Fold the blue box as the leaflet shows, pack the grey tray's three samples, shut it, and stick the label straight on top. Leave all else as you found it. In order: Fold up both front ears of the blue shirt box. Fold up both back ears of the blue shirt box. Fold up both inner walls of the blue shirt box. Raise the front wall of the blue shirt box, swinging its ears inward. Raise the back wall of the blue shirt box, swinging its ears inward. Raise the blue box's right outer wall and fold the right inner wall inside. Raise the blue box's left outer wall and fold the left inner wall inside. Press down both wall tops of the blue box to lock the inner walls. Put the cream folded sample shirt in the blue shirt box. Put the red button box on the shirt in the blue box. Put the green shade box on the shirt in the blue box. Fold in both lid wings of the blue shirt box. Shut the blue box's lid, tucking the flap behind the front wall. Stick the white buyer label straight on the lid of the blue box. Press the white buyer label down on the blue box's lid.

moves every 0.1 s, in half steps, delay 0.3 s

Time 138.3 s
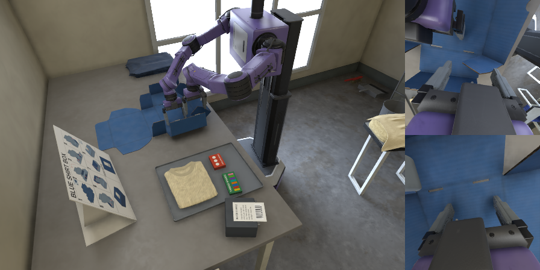C541 R456718531513594469408500461094e478647624 L480695526501600501592499539094e527620459

L445532477
L456530483
L471522489
L485514493
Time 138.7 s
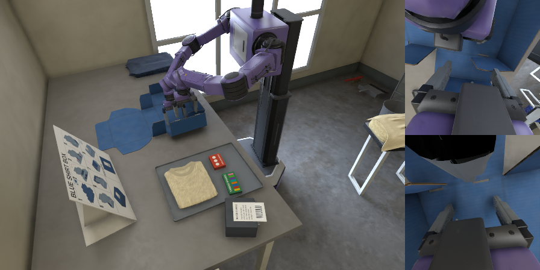C541 R456718531513594469408500461094e478647624 L468699521501600501592499539094e524623462

hold
hold
R501472504
R502422511e480468533
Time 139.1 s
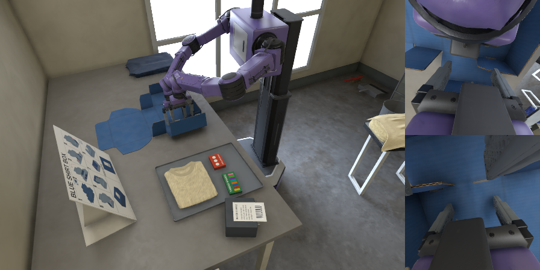C541 R456718531513594469408500461094e478647624 L465701520501600500592499539094e523624463

R509376522e471446554
R523362534e472440562
R555388549e480450576
R587422561e488462585
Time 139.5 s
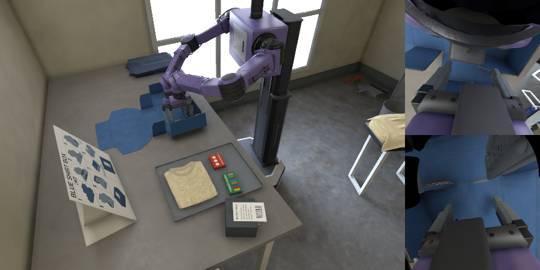C541 R456709532513594469408500461094e475642628 L465701519501600501592499539094e523624463

R617458568e498478589
R625488567e505492580
R606536548e512520551
R575584522e516544517
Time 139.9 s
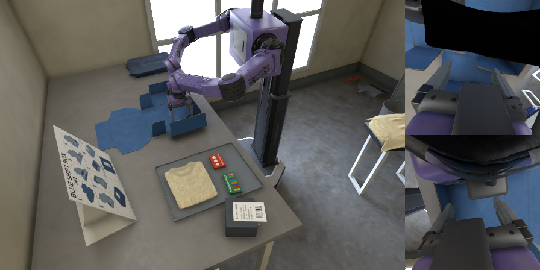C541 R468693541512594468408499461094e472635641 L465701519501600501592499539094e523624463

R546622493e519564483
R528630474e520566465
R516596474e515548468 L500504500500500502500
R508552485e509526481
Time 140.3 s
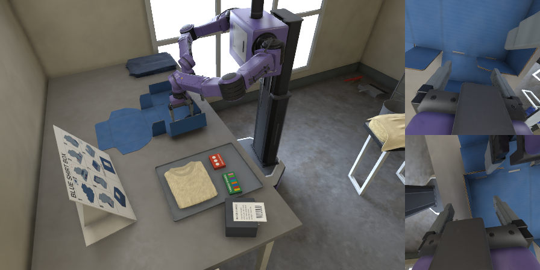C541 R483703546513594469408499461094e475640647 L465701520501600500592499539094e523624463

hold
hold
hold
R498500500500500500460
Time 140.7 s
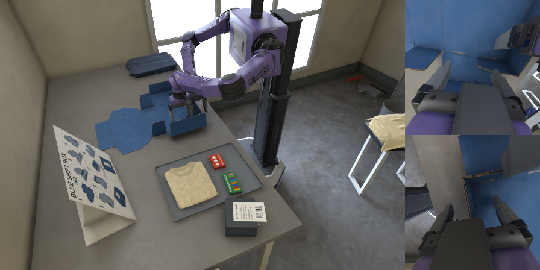C541 R485715543513594469408500461094e477647643 L465701520500600501592500539094e523624463

R498500500500500500460
R498500500500500500460
R500500500500500500460
R500500500500500500460
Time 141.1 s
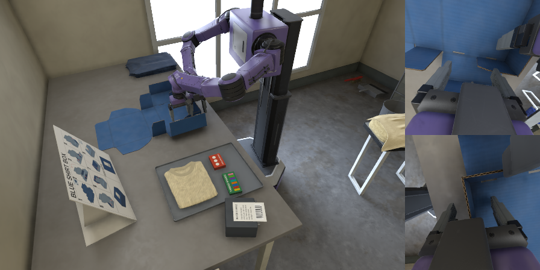C541 R485715543513594469408500461055e477647643 L465701520500600501592500539094e523624463

R500500500500500500484
hold
hold
hold
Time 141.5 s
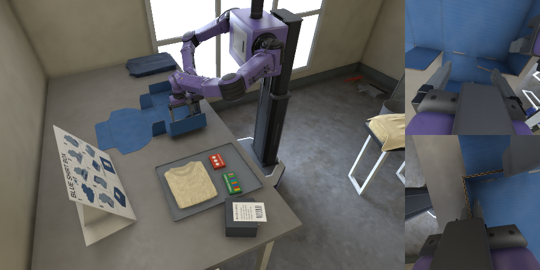C541 R485715543513594469408500461007e477647643 L465701520500600501592500539094e523624463

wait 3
R498502500 L498498498
R498510500 L483462491
R500520500 L460424481e493470503
R502522502 L419420465e479472517
L381448448e462492536
L352480436e441504561
L350494435e438512573
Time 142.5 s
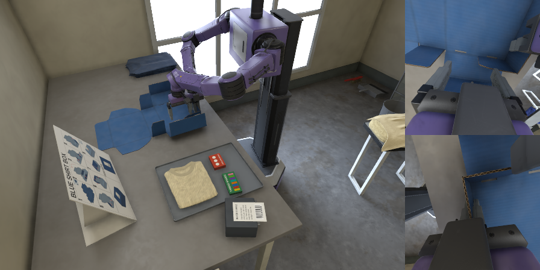C541 R485715543512594468408499461007e477647643 L462693518499600500592500539094e522620463

L392510454
L443528475
L481550491
L494566497
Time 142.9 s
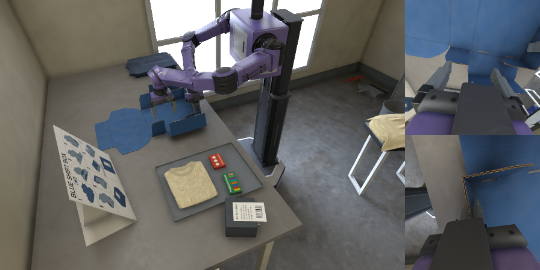C541 R485715543512594468408499461007e477647643 L439688508500600501592499539094e513621474

R500522500 L496576499
L498576500e498538512
L506554503
L517530507
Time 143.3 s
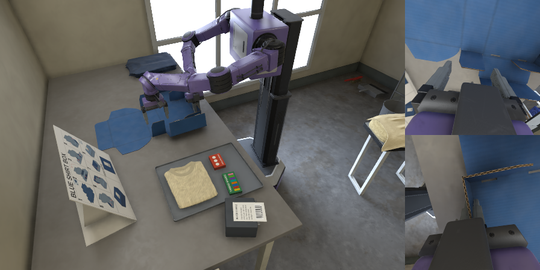C541 R485715543512594468408498461007e477647643 L435696506500600500592500539094e511625477

L523500510
L527482510
L530470513
L540468517
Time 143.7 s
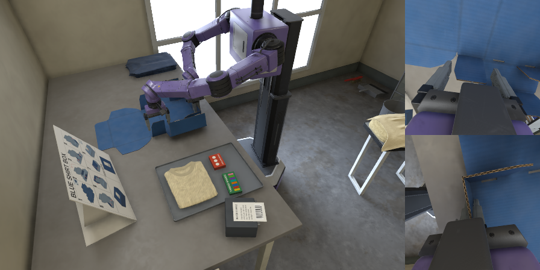C541 R485715543512594468408499461007e477647643 L437705507500600500592500539094e512629476

L547470520e521482469
L555476523e523486469
L562482528e525490470
L570490532
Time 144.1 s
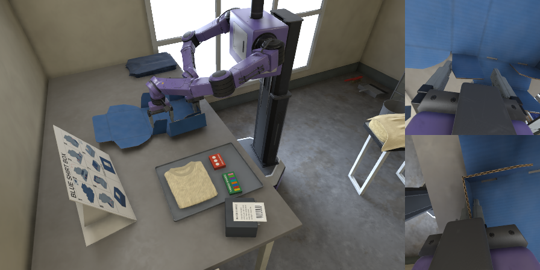C541 R485715543512594468408499461007e477647643 L442699509498600500592502539094e515624471

L574500532
L574512532
L568522529
L563530526e514512488
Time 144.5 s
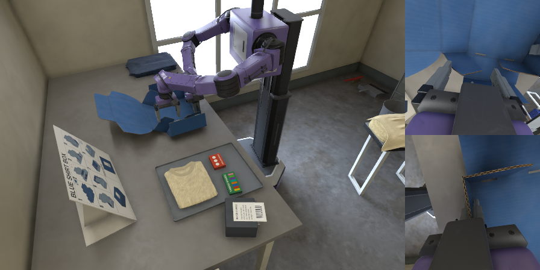C541 R485715543512594468408499461007e477647643 L452695514498600500592502539094e520622465

L551534520
L540536517
L523534510
L510530504
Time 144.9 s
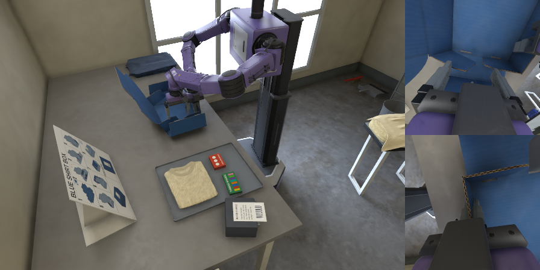C541 R485715543512594468408499461007e477647643 L463697519497600499592503539094e523622462

hold
L497520495
hold
hold
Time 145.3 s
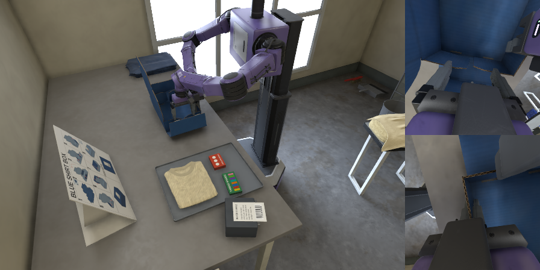C541 R485715543512594468408498461007e477647643 L467700521498600500592502539092e524623462

R500510500503500496540
R499492504503500496540
R493452517503500496540e491474519
R483404532501502496513e487454542
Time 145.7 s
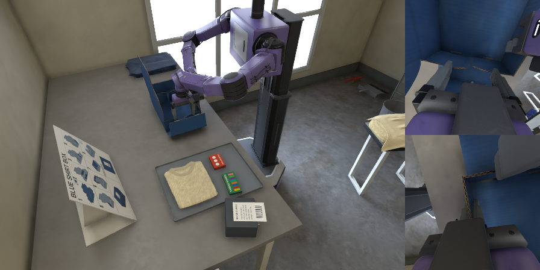C541 R485715543512594468408498461007e477647643 L467700521498600500592502539092e524623462

R465386555498510488500e491444569
R450392573498522477500e500444587
R433414588498534465500e512454599
R423432599497542457500e526468603
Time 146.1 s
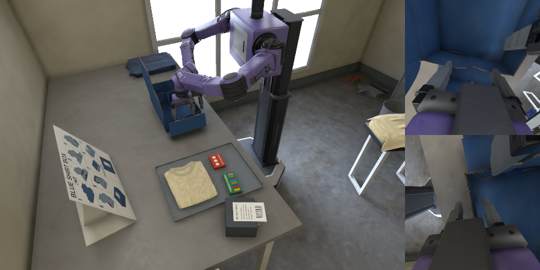C541 R483704548514594468407501463050e475641648 L467700521498600500592502539092e524623462

R414448606496548451500
R409456609495552446500
R407460609495554446500
R408462607495554446500e534482564
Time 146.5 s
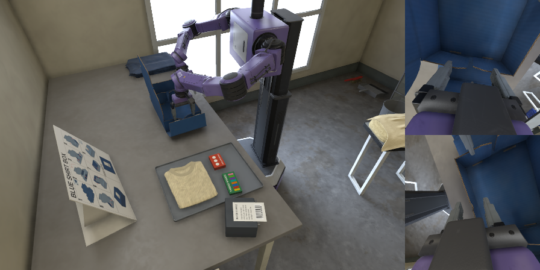C541 R472691564526589462404521483050e478634665 L467700521498600500592501539092e524623462

R406466606495554446500e532490552
R406470606495554444500e526496539
R404484606493556442500
R404500604493558442500
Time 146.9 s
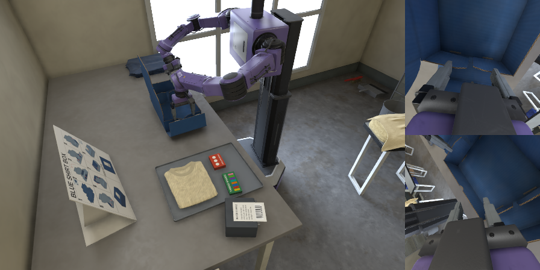C541 R455683584538576447416553515050e484631677 L467700521498600500592501539092e524623462

R408534594493558442500
R416566584495556444500
R426598567496552449500
R437616551496546453500e486564447
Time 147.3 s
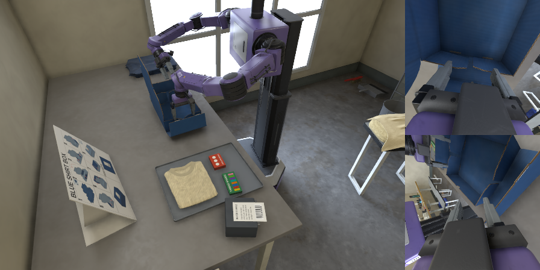C541 R441682600541562433443575534050e487631681 L467700521498600500592501539092e524623462

R461630516498534465500e484572435
R487632480499522480500e490572436
R516596438
R530546414
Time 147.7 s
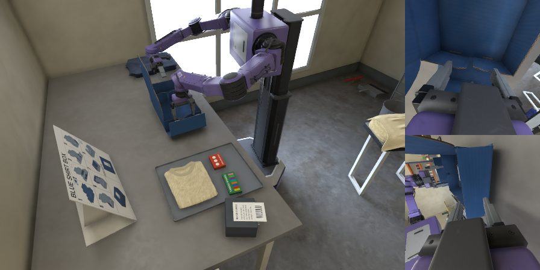C541 R430699610536548420477588542050e485640673 L467700521498600500592501539092e524623462

R529498424
R519474448
R509466469
R506466475
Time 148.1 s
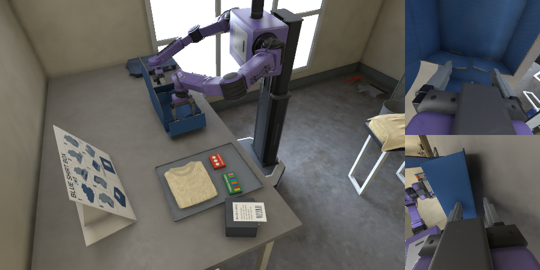C541 R434709598534547419481588544050e484645669 L467700521498600500592501539092e524623462

R507470471508500503500
R510474465517500507500
R513478460527500510500
R515482456533500511500
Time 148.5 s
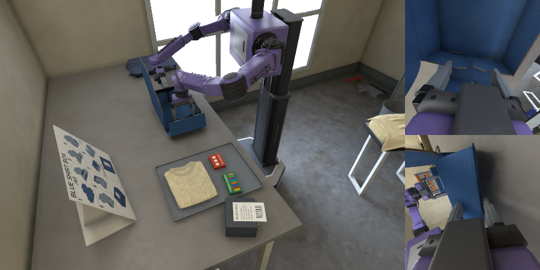C541 R436704595534548419481588544050e485642673 L467700521498600500592501539092e524623462

R516488454538500514500e489464502
R516496452544500517500
R517502448553498521500
R516510450561498524500
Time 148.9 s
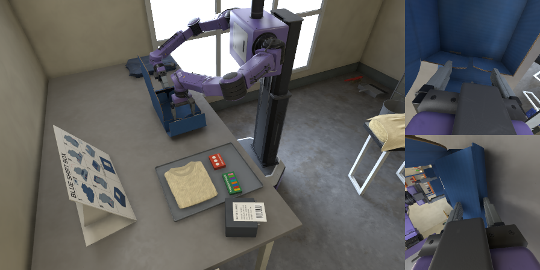C541 R439700588530564429475577559050e484635675 L467700521499600500592501539092e524623462

R513516460570498528500
R506522475576500531500e454440420
R502530488582500534500
R494536497577502537500
